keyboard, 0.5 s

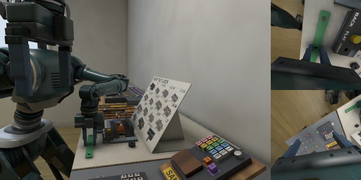R -157 35 304, 0 100 0, 9 0 100, 110. L -184 318 656, -1 100 -2, 98 1 22, 26. Base. Camera 332, 0 15 99, 100 -1 0

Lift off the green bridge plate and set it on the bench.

L> f4 z12
